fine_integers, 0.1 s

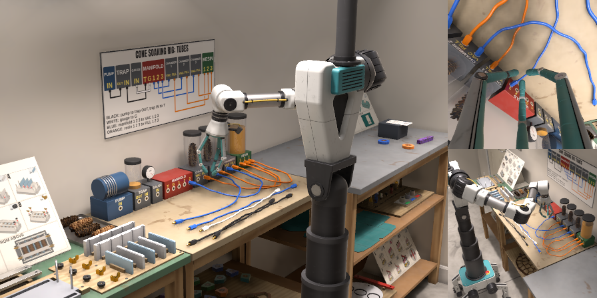R 626 -179 937, 16 6 -98, -39 92 -1, 20, tips 0 -16 199, 14 8 199, -14 8 200. Base. Camera -890 1451 1634, 64 -72 -26, -75 -66 0
62602,-17857,93705,-5867,29108,410,1956,0,-1605,19943,1405,804,19948,-1428,785,19966,0,0,0

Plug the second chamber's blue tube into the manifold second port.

59813,-10993,93565,-9093,28596,625,1939,0,-1624,19948,1436,834,19943,-1426,774,19906,-16,-4,-2
